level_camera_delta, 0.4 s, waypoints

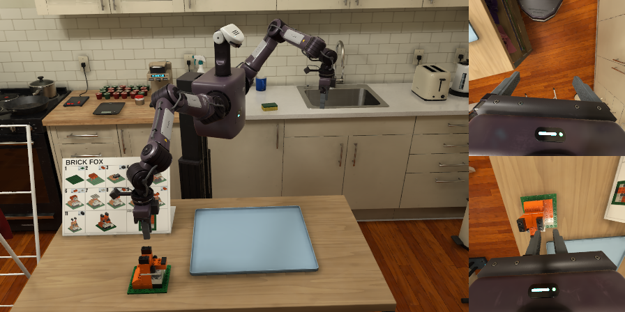R -294 815 1099, 0 100 0, -3 0 100, 24. L 402 639 1838, 0 100 0, 30 0 95, 110. Base. Camera 993, -1 44 90, 100 2 0

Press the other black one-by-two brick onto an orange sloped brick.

R534474604500500500500 L499500501 B500500500
